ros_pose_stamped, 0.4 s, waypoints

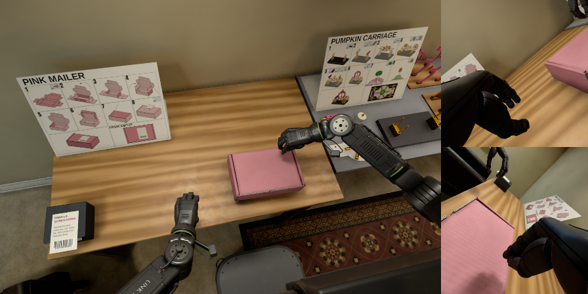R 488 -50 126, 3 26 -97, 12 96 26, 0, tips 12 38 101, 20 41 105, 3 40 105, -10 42 102, -23 43 92. L 352 277 131, 31 -18 -93, -93 16 -34, 27, tips 13 -20 104, 17 -59 106, 3 -59 106, -10 -60 102, -23 -62 92. Base. Camera 176 286 925, 41 -14 -90, -20 -98 6
right_pose: {position: {x: 0.4882, y: -0.0500, z: 0.1257}, orientation: {x: 0.064, y: 0.989, z: 0.130, w: 0.008}}
right_gripper: {position: 0.0000}
right_thumb: {thumb_x: 0.0116, thumb_y: 0.0384, thumb_z: 0.1010}
right_index: {index_x: 0.0197, index_y: 0.0409, index_z: 0.1051}
right_middle: {middle_x: 0.0028, middle_y: 0.0403, middle_z: 0.1049}
right_ring: {ring_x: -0.0103, ring_y: 0.0416, ring_z: 0.1023}
right_little: {little_x: -0.0233, little_y: 0.0435, little_z: 0.0920}
left_pose: {position: {x: 0.3519, y: 0.2767, z: 0.1307}, orientation: {x: -0.624, y: 0.759, z: -0.173, w: 0.063}}
left_gripper: {position: 0.0271}
left_thumb: {thumb_x: 0.0128, thumb_y: -0.0197, thumb_z: 0.1044}
left_index: {index_x: 0.0174, index_y: -0.0594, index_z: 0.1055}
left_middle: {middle_x: 0.0033, middle_y: -0.0594, middle_z: 0.1055}
left_ring: {ring_x: -0.0101, ring_y: -0.0600, ring_z: 0.1020}
left_little: {little_x: -0.0232, little_y: -0.0617, little_z: 0.0917}
base: {forward: 0.0000, left: 0.0000, turn_left: 0.000}

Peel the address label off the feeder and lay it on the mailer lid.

right_pose: {position: {x: 0.4886, y: -0.0502, z: 0.1252}, orientation: {x: 0.064, y: 0.989, z: 0.130, w: 0.008}}
right_gripper: {position: 0.0004}
right_thumb: {thumb_x: 0.0094, thumb_y: 0.0362, thumb_z: 0.1010}
right_index: {index_x: 0.0198, index_y: 0.0423, index_z: 0.1054}
right_middle: {middle_x: 0.0031, middle_y: 0.0412, middle_z: 0.1049}
right_ring: {ring_x: -0.0103, ring_y: 0.0417, ring_z: 0.1024}
right_little: {little_x: -0.0232, little_y: 0.0435, little_z: 0.0920}
left_pose: {position: {x: 0.3802, y: 0.3752, z: 0.1417}, orientation: {x: -0.622, y: 0.778, z: -0.091, w: 0.006}}
left_gripper: {position: 0.0275}
left_thumb: {thumb_x: 0.0129, thumb_y: -0.0193, thumb_z: 0.1045}
left_index: {index_x: 0.0173, index_y: -0.0597, index_z: 0.1055}
left_middle: {middle_x: 0.0033, middle_y: -0.0587, middle_z: 0.1049}
left_little: {little_x: -0.0232, little_y: -0.0615, little_z: 0.0917}
base: {forward: -0.0001, left: 0.0000, turn_left: 0.000}
